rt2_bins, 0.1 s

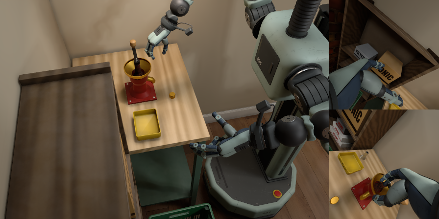R 484 -186 1033, 1 1 -100, 97 24 1, 36, tips 13 15 104, 20 64 105, 5 64 105, -8 34 55. L 450 312 1198, 57 -79 -22, -71 -61 35, 81, tips 13 11 103, 20 -89 104, 5 -89 105, -9 -33 56. Base. Camera 623 716 1833, -11 -61 -78, -98 20 -2

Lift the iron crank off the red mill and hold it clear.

0 143 119 130 128 128 120 141 128 129 128 128 127 128 128 127 128 128 128 128 128 128 128 128 128 128 0 128 128 128 128 128 128 128 128 128 128 128 128 128 128 128
